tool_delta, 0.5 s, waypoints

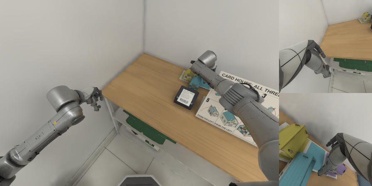R 487 649 665, 20 97 -17, 64 0 77, 66, tips 9 -5 134, 16 107 136, 7 47 80, -11 43 71. L -205 562 376, 26 97 0, -4 1 -100, 17, tips 16 -28 123, 17 -74 123, 7 -47 80, -11 -43 72. Base. Head -1 51. Camera 1517, 0 78 62, 100 0 0

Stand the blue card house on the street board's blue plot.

R503501506500500500499t500500500i500500500m500500500r500500500 L500500500500500500501t500500500i500500500m500500500r500500499 B500500500
